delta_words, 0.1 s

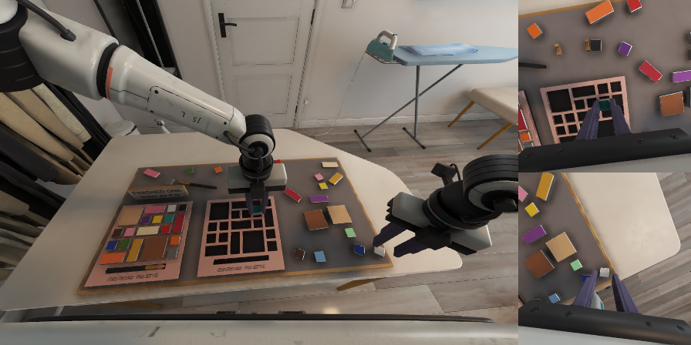R 317 441 135, 0 100 0, 86 0 -52, 36. L -6 451 243, 0 100 0, 100 0 8, 24. Base. Head 0 50. Camera 1304, 0 77 64, 100 0 0

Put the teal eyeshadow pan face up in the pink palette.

R down 4 ccw 1 L down 1 away 1 close 6 B500500500
